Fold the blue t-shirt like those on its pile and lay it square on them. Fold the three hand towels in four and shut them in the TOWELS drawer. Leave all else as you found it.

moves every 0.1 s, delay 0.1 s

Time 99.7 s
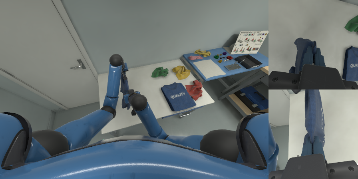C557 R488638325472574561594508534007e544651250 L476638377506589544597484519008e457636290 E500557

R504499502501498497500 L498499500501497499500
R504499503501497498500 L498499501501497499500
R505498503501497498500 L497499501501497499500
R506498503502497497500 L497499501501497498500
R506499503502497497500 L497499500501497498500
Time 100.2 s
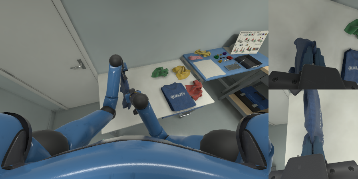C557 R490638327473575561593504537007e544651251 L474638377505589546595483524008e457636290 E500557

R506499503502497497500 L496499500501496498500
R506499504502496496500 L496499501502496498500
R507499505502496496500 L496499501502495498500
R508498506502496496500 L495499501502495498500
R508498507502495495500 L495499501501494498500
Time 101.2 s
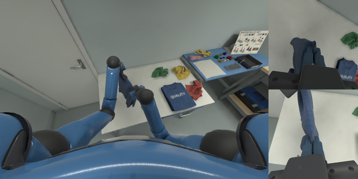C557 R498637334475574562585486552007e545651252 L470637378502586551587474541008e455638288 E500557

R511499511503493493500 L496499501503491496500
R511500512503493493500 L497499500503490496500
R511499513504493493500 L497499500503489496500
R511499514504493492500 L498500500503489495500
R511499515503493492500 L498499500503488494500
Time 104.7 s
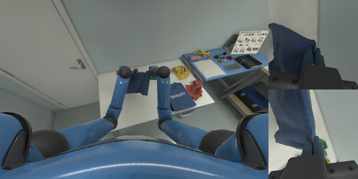C557 R525637375474572564500433574007e548645275 L472637375478572566499433574007e460643277 E500557

hold
hold
hold
L500499499
hold
R500499499
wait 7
B500499500
B500496501
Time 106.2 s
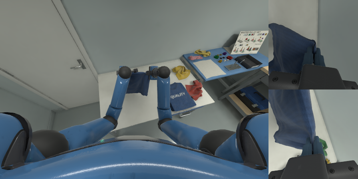C557 R525637375474572564500433574007e548645275 L472637374479572566499433574007e460643277 E500557

B500491502
B501486503
B501481504
B501476505
B502470506
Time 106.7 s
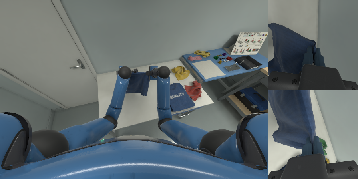C557 R525637375474572564499433574007e549645276 L472637374479572566499433574007e461643277 E500557

B502466508
B502462509
B502458509
B503453510
B503450511
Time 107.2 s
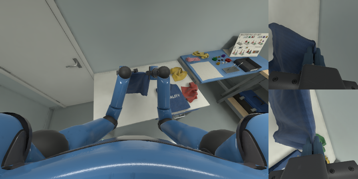C557 R525637375474572564500433574007e549645275 L472637374479572566499433574007e461643277 E500557

B503447512
B503444512
B503441513
B504440514
B504439514
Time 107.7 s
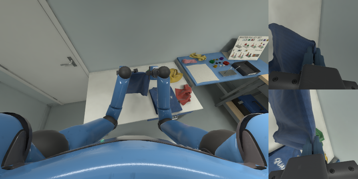C557 R525637375474572564500433574007e549645275 L472637374479572566499433574007e461643277 E500557

B504437514
B503436514
B503436514
B504437514
B504437514
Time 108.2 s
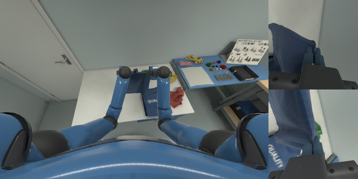C557 R525637375474572564500433574007e548645275 L472637374479572566499433574007e460643277 E500557

B504438513
B503440513
B503443513
B503445512
B503448512
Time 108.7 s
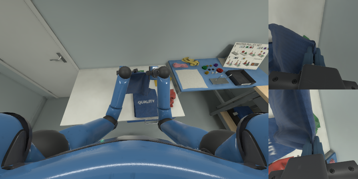C557 R525637375474572564500433574007e548645275 L472637374478572566499433574007e460643277 E500557

B503451511
B503455510
B502458509
B502463508
B502468507
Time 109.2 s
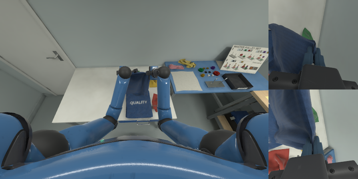C557 R525637375474572564500433574007e548645275 L472637374478572566499433574007e460643277 E500557

B502473506
B501477505
B501482504
B500488503
B500493502
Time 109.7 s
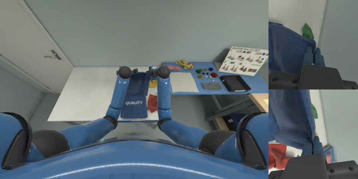C557 R525637375474572564500433574007e548645275 L472637374478572566499433574007e460643277 E500557

hold
hold
hold
hold
hold
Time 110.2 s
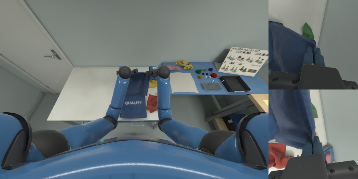C557 R525637375474572564500433574007e549645275 L472637374479572566499433574007e461643277 E500557

hold
hold
hold
hold
hold
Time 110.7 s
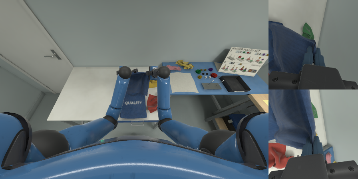C557 R525637375474572564500433574007e548645275 L472637374479572566499433574007e460643277 E500557

hold
hold
hold
hold
hold
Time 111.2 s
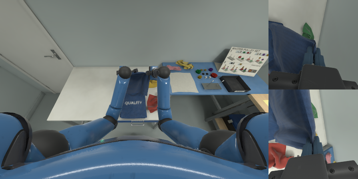C557 R525637375474572564500433574007e548645275 L472637374479572566499433574007e460643277 E500557

R498500505 L498500505
R497500512 L497500511
R496499519 L496500517
R496500524501499500500 L495500522
R495502529 L495502527
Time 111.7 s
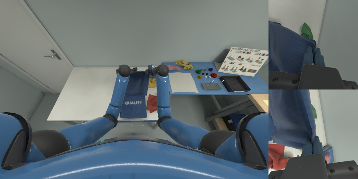C557 R524637380474572564500433574007e548644279 L471637379479572566499433574007e460641280 E500557

R495503532 L495503530501499500500
R495504534501500500500 L495504531
R496506534502500500500 L496506530
R497511531 L497511527502500499500
R498516527502500499500 L498516524
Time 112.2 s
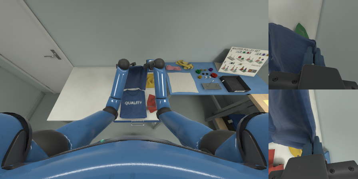C557 R521640397473571565499432574007e546638290 L468639395478572566499433574007e461636290 E500557

R499518521 L499518518
R499517515 L499517513501500500500
R500514511501500500500 L500515509
R500511507 L500511505501500500500
R501509501501500500500 L500508499
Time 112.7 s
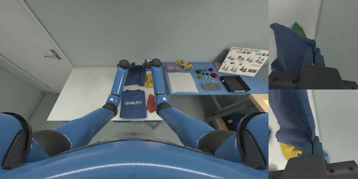C557 R520649408473570566499431572007e546634295 L468649405478571567499431573007e460634293 E500557

R500507495 L500508494501500500500
R500506492501500500500 L500507492
R500506491 L500507491501500499500
R500508490501499500500 L500507490
R500509490 L500509490501500500500
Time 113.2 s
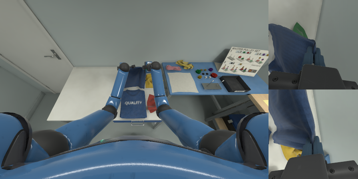C557 R520653407473569567499430572007e546637292 L468653403478570568499430572007e459636289 E500557

R500510489501500500500 L500510489
R500511488 L500512487
R500512486 L500513485
R500512484 L501513484501500499500
R500515481 L501515481
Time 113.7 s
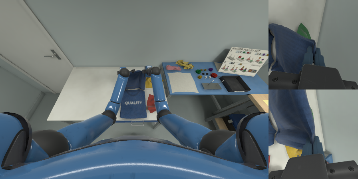C557 R520659400473568568499429571007e547641284 L468660396478570569499430571007e458641282 E500557

R500516480 L500516479
R501517478 L500517478
R501519476 L501519476500500499500
R501520474 L501520474500501499500
R500521472 L500521472
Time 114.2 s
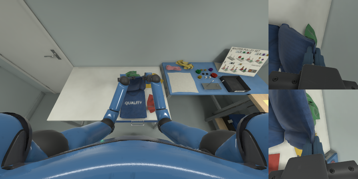C557 R521669389473568568499429571007e548647272 L468669385479569569499429571007e455646270 E500557

R500521471 L500522470500500499500
R501523469 L501523469500500499500
R501524468 L501523468500501499500
R501524468 L501523468
R501524467 L501524467500500499500
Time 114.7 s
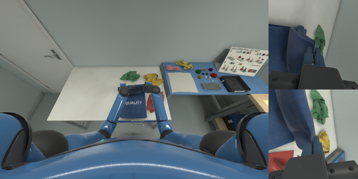C557 R521681373473568568499429571007e551651255 L469682368482570569499429571007e450651254 E500557

R501524467 L501524467
R501524467 L501525468500501499500
R501524468 L501525468
R501524469 L500524469500501498500
R501524470 L501523470
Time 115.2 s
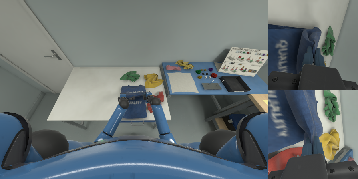C557 R522695355473568568499429571007e554652237 L469695351483570569499429571007e444652238 E500557

R501523471 L501522472500501498500
R501522472 L501522473
R500520473 L500521474500501499500
R500519475 L501518475
R501517476 L501516476500501499500
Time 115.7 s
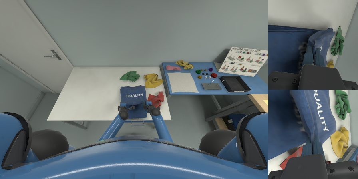C557 R522707339473568568499429571007e557650224 L470707335486570570499429571007e437651227 E500557

R501516477 L500515478
R501514480 L500514480500500499500
R500512482 L501512482500500498500
R500511482 L501510483
R500509484 L500510484500501499500
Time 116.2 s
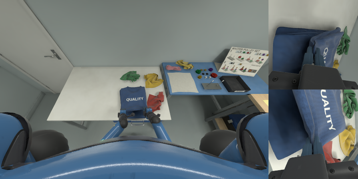C557 R523716328473568568499429571007e561648216 L471715324488570570499429570007e431649222 E500557

R501508486 L500508486
R500507487 L500507487
R500506487 L501506489
R500505488 L500505489
R500505490 L500505490
